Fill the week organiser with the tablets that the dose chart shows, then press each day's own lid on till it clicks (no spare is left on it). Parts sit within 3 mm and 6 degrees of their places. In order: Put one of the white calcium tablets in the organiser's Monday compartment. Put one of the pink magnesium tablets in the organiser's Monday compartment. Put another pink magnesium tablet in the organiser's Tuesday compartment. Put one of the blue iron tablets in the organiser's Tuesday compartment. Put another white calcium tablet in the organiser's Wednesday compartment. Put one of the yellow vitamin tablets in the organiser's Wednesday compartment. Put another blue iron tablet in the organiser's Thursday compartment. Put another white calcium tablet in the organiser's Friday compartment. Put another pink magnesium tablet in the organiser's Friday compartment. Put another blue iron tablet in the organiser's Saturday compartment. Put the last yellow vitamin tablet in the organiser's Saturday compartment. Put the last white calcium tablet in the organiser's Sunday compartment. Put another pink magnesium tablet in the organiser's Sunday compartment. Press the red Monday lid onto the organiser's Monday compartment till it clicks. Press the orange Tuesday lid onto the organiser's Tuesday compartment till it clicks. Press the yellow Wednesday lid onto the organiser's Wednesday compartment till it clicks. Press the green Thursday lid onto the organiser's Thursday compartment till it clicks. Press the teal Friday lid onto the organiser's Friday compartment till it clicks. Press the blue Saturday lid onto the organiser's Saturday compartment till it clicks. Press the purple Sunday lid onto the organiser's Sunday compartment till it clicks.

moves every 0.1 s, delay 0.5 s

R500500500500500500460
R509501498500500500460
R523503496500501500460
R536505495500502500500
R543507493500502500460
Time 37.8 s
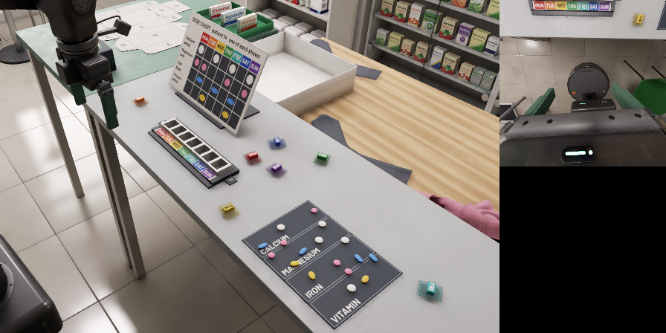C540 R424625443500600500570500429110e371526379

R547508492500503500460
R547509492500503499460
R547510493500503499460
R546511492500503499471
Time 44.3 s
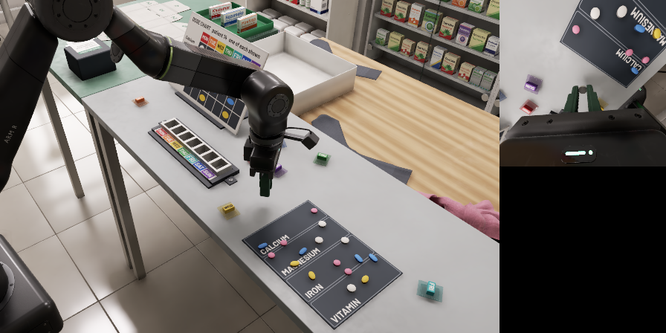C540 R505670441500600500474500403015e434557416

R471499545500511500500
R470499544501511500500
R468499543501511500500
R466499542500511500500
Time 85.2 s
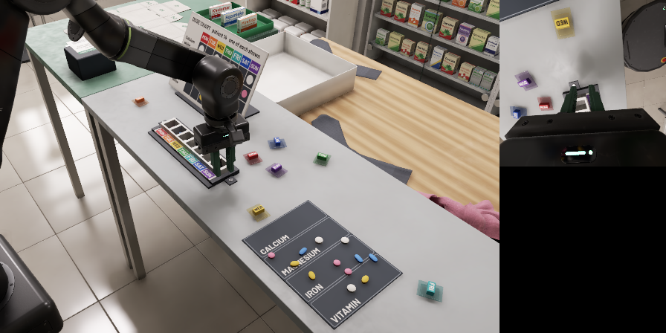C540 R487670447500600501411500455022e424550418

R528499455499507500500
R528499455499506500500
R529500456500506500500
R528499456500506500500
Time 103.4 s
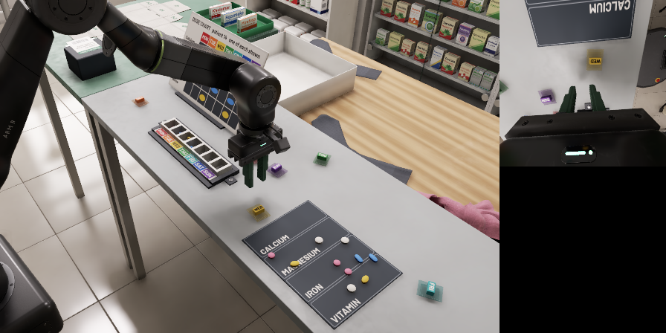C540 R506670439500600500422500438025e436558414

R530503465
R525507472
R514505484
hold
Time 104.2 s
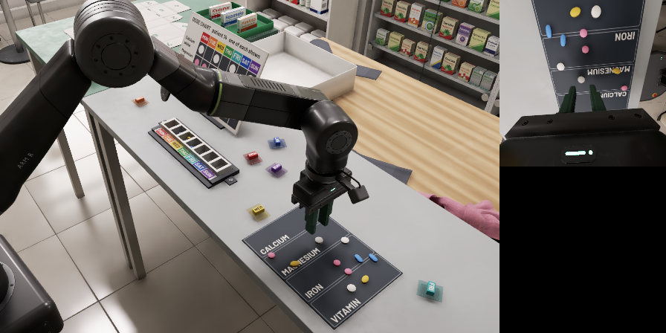C540 R535672408499600500422500438025e453570401

R497515504
R498512501
R498508500
R499505500
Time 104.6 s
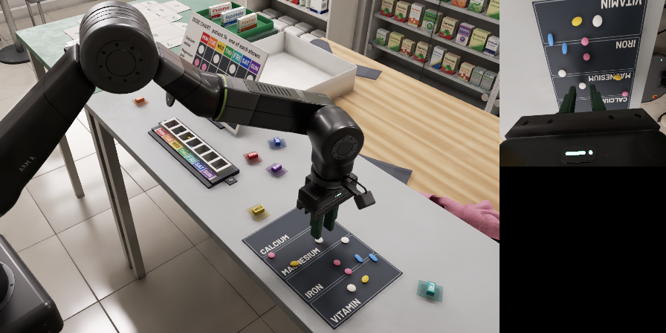C540 R535673408500600500422500438025e453570401

R499502500
hold
hold
R499498500500500499487
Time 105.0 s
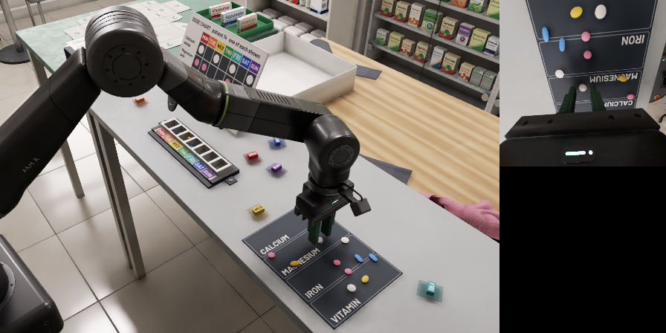C540 R534679409500600500422500438025e455573402

R499499500
hold
hold
hold
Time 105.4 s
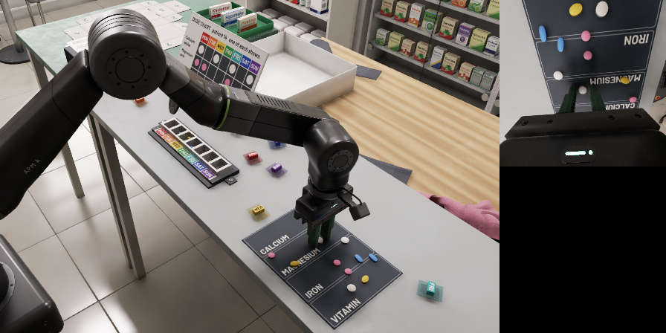C540 R534680409500600500422500438025e455573402

hold
hold
R498499500500500500497
R498499500500500500497
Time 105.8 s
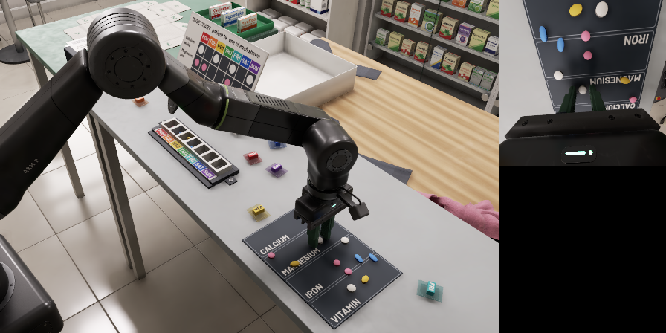C540 R534680409500600500422500438015e455573402

hold
R499499500
R499497500
R499489501
R497480504
R489476518
R480477534
R474486544
R472494547
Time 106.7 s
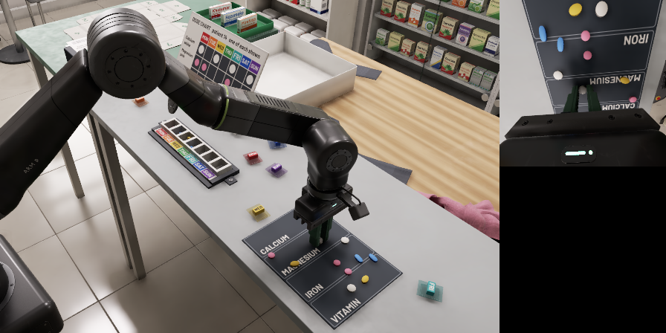C540 R534680409500600500422500438015e454572402

R470499548
R469499547
R467499546
R466499545
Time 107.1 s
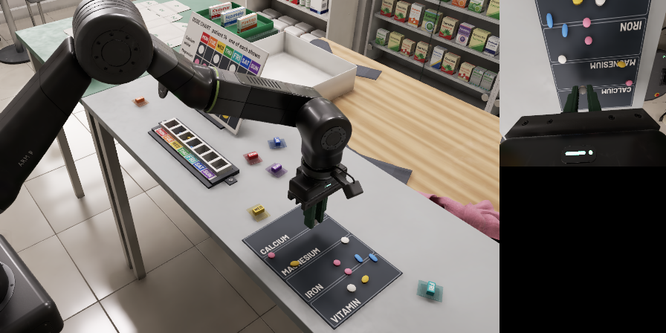C540 R527670422501600500422500438015e447565408

R464499544
R463499543
R461499541
R459500539
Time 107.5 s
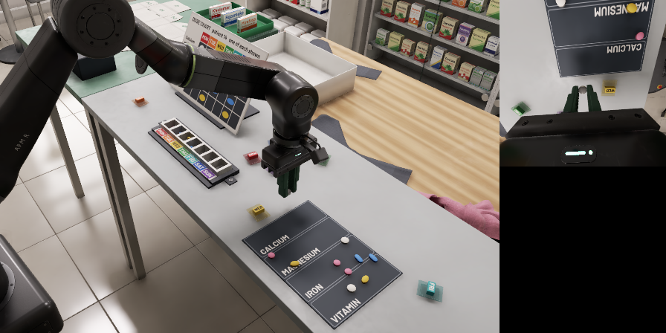C540 R516670440500600499422500438015e439562417

R457500536
R454499532
R451500527
R452503521
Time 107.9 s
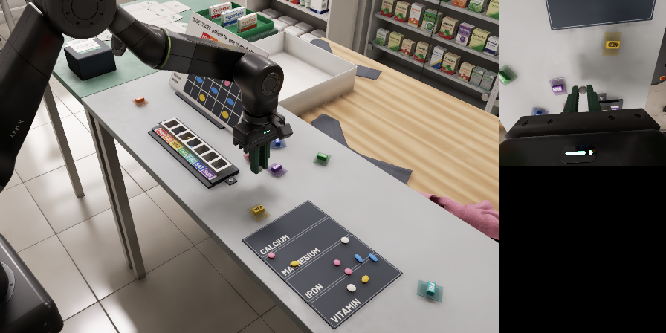C540 R500670459501600499422500438015e430559426

R464509513
R479514505
R491510501
hold
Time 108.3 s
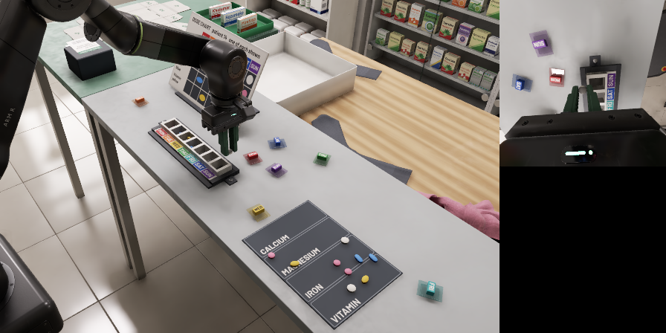C540 R481670474501600499422500438015e418555432

hold
hold
hold
hold
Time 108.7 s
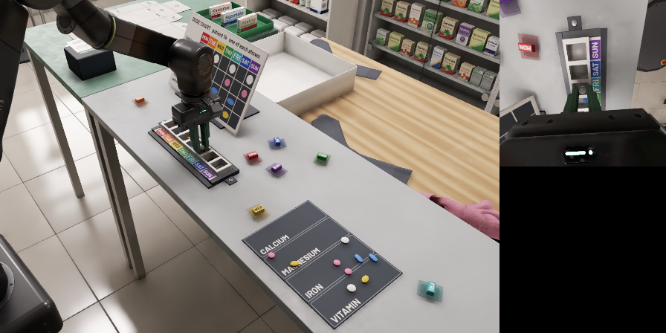C540 R468675479501600499422500438015e414555435

R500500499
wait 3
R500499499500500500505
hold
hold
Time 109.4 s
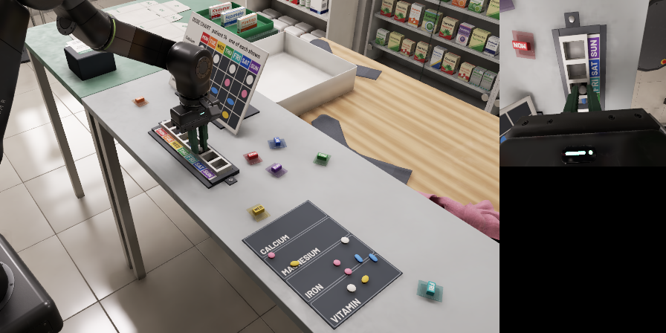C540 R468675479500600500422500438015e414555435

hold
R501495495
R505487488
R511485476501500500504
R518490463
R523496455
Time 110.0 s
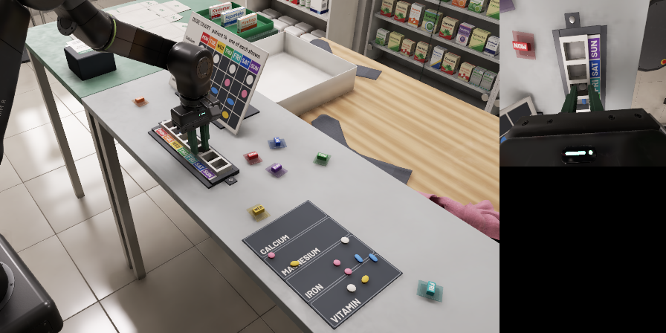C540 R468675479500600500422500438020e414555435

R524498454
R523499454
R523500454
R523500453
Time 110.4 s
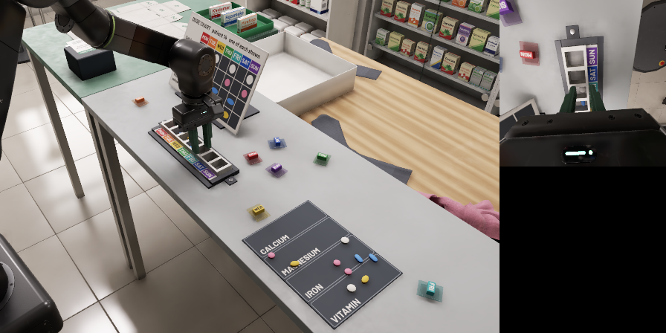C540 R472671472500600500422501438024e415551428

R523499453
R523499454
R523499454
R523499454
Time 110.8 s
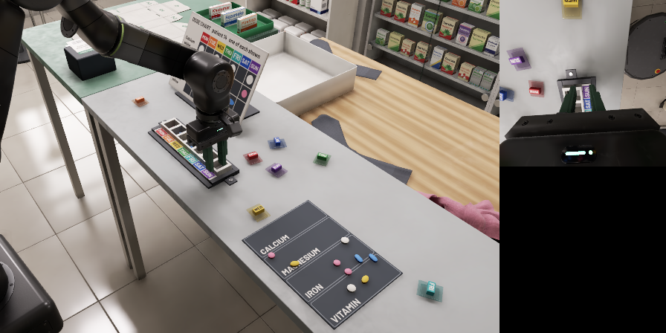C540 R482670452500600501422500438024e422549419

R523499454
R523500454
R523500454
R521502457
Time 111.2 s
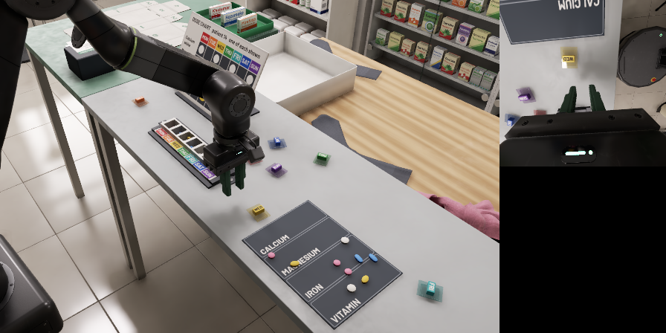C540 R493670432500600501422500438024e428549410

R518505463
R512506475
R505503489
hold
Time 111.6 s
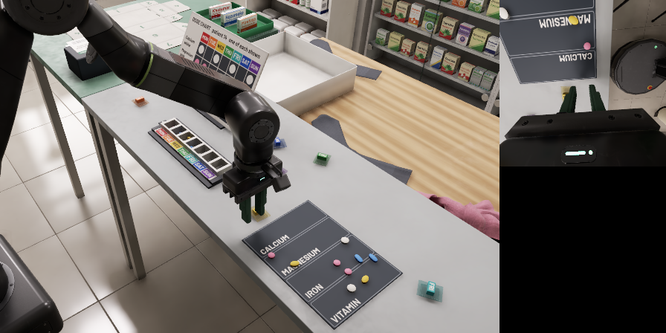C540 R503670412500600501422501438024e435551401

hold
hold
hold
hold
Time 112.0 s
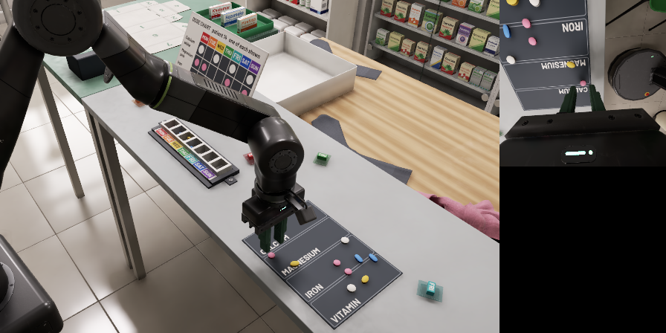C540 R511673398500600501422500438024e440554396

R498499501
hold
R498499501
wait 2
R497506502
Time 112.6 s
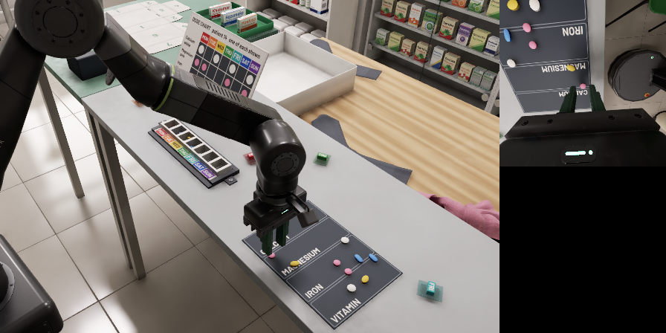C540 R510673399500600500422500438024e440554396

R496513503
R497515502
R498513501
R499509500
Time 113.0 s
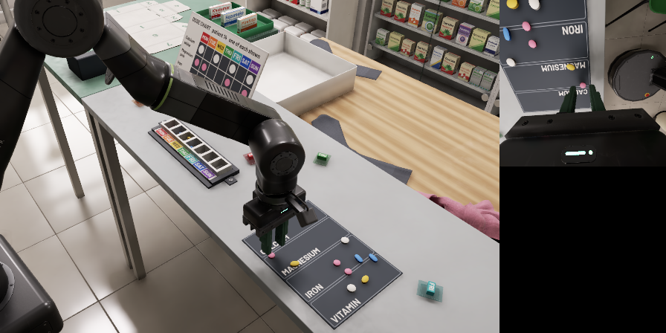C540 R510673399500600500422500438024e439554396

R499505500
hold
hold
R498499500500500500486
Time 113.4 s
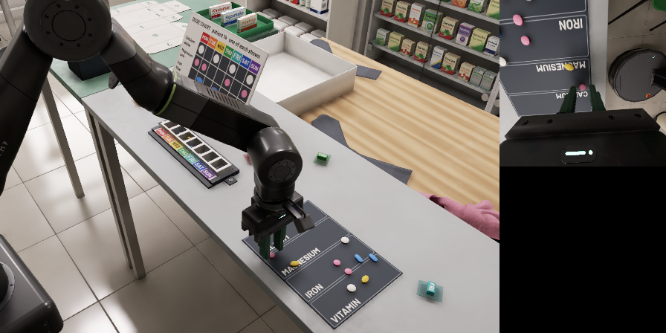C540 R509679400500600500422500438024e442556397

hold
R499500500
hold
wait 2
R498490500
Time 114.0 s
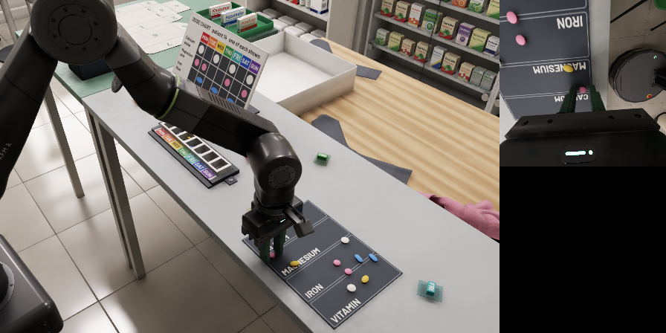C540 R509680400500600500422500438024e443557397

R496481503
R488475514
R479477527
R472485537
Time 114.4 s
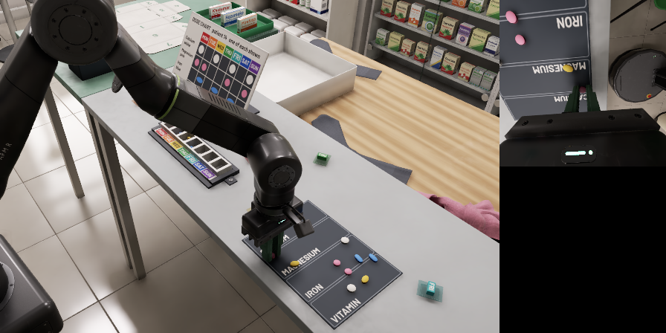C540 R509680400500600500422500438012e443557397

R469494541
R469498543
R470499544
R470499545
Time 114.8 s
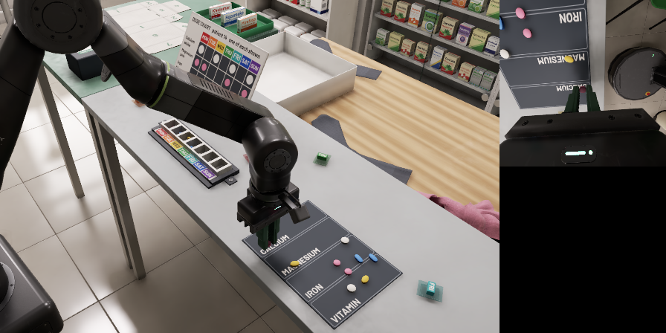C540 R505672406500600500422500438012e436551399

R472500546
R473499546
R475499546500500500500
R477499547
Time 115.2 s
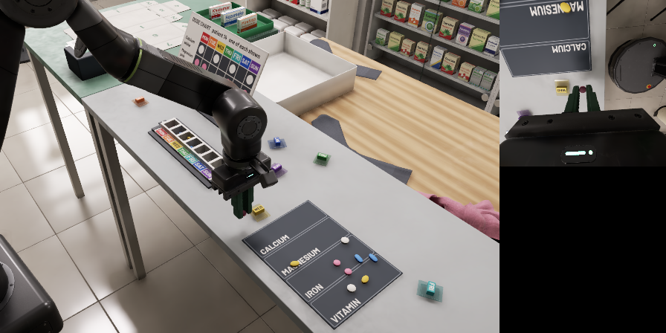C540 R492670424500600500422500438012e427547407

R479500549
R481499550
R484500550
R489501550
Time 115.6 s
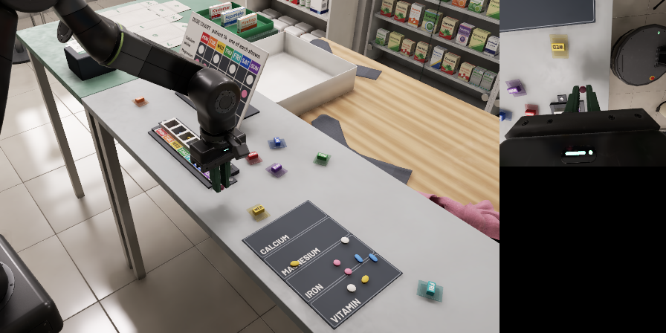C540 R479670447500600499422500438012e420547417

R493504547
R497509534
R499513518
R500509507
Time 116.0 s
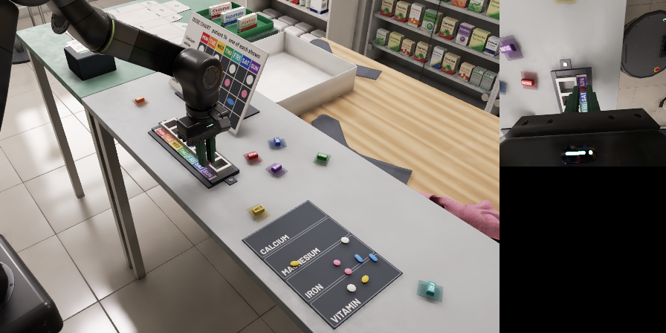C540 R473670466500600499422500438012e415550427

hold
hold
hold
hold
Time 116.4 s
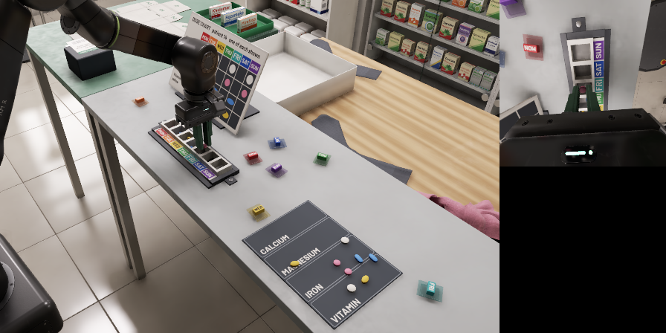C540 R471674481500600499422500438012e415556436

hold
R501500498
hold
R500499498
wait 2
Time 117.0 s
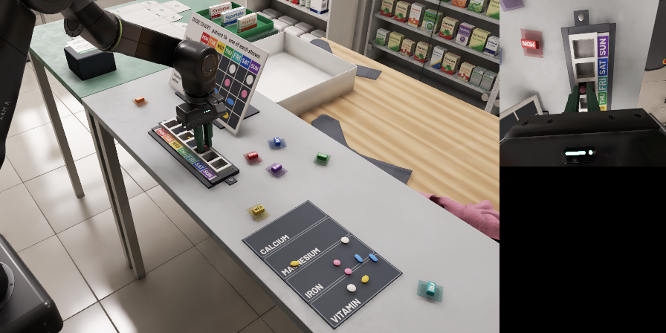C540 R471675482500600500422500438012e416557436

hold
R500500499500500500506
hold
hold
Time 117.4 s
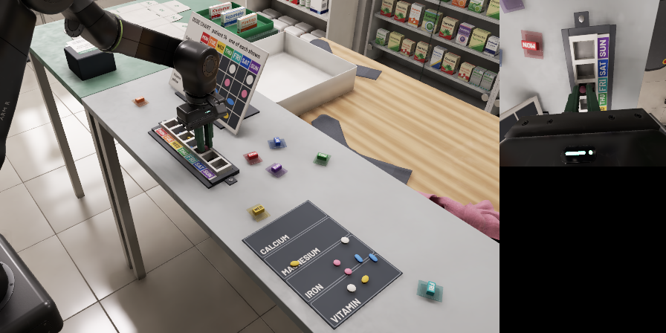C540 R471675481500600500422500438012e416557436

hold
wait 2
R503494496
R509487489
R518485479500501500497
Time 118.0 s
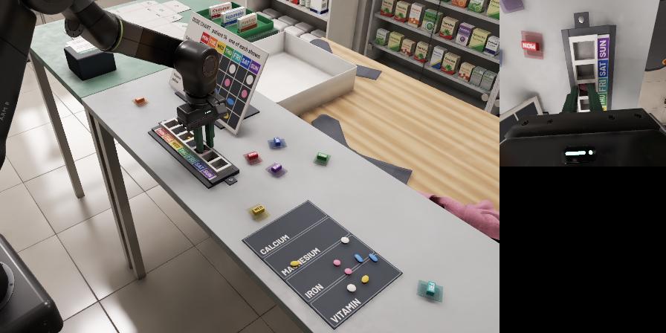C540 R471675481500600500422500438018e416557436

R528490469500503500497
R535496462500504500500
R537499460500504500500
R537500460500505500500
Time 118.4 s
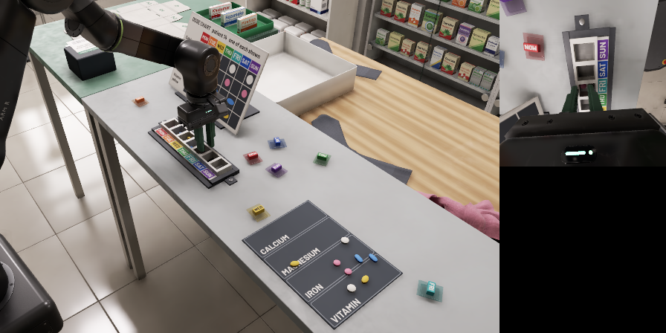C540 R473673479500600500422500438018e416556434

R536499461500505500500
R536499461500505499500
R536499460500505499500
R536499460500504500500
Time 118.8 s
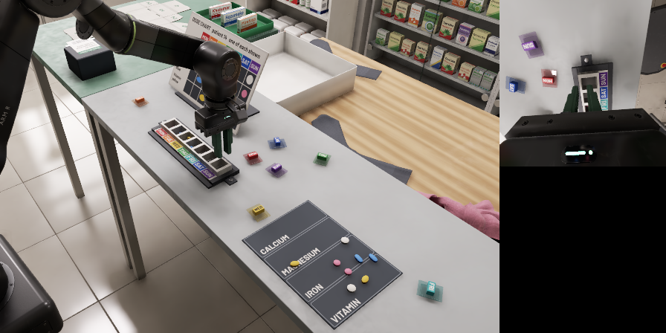C540 R489670462500600500418500442015e424555427

R536499461500504500500
R536500461499505499500
R535500461499505499500
R535499461500505500500
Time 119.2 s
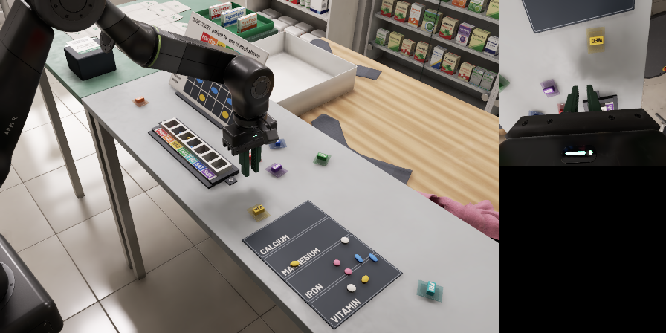C540 R503670448500600500415500448015e433558419

R536499461500505500500
R536499461500505500500
R535499462500504499500
R535499461500504499500
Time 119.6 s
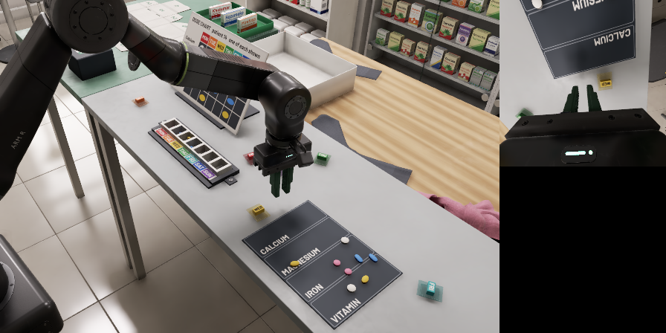C540 R519670431500600500411500454015e443563412

R535499461500504500500
R533502464500504500500
R529506469
R520506478499501499500
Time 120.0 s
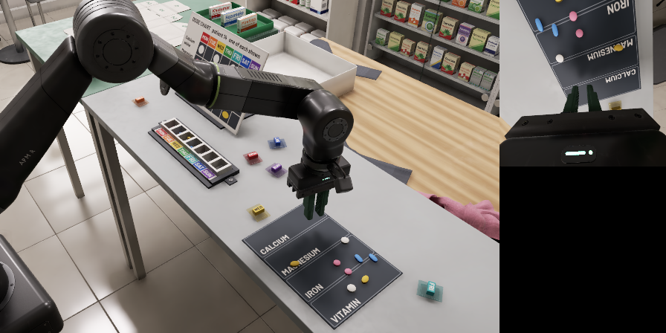C540 R536670414500600500408500460015e453570404

R508503490
hold
hold
hold
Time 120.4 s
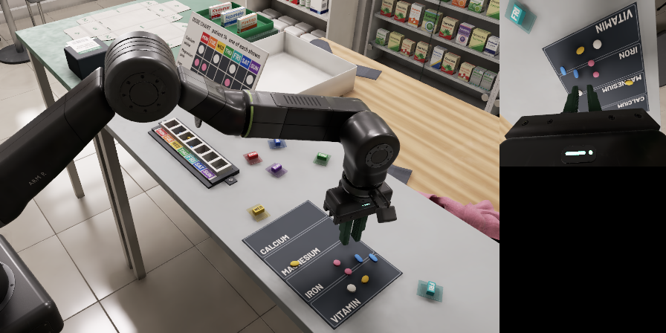C540 R551672397499600500406500465015e463582396

R499499500
hold
R498498501
hold
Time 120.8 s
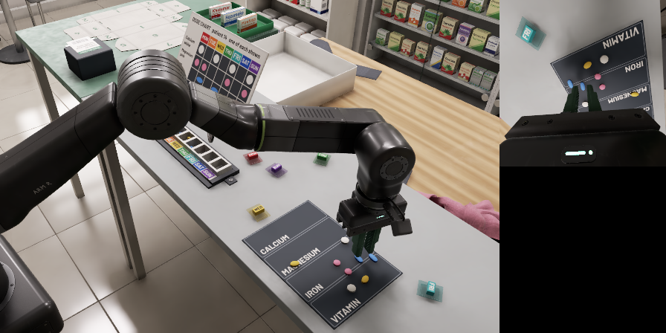C540 R553673396500600500406500465015e464585395

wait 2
R498507502500495500500
R497514504500490500500
R497515504500492500500
R498512502
R499508500
